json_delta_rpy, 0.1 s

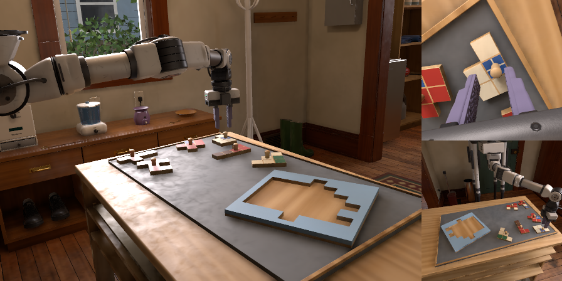R 905 138 70, 0 0 -100, 94 -33 0, 32. Base. Camera 146 -862 382, 55 79 -28, 81 -59 -5

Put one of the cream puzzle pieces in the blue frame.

{"arm": {"position": {"x": 1.2, "y": -1.2, "z": -2.6}}}
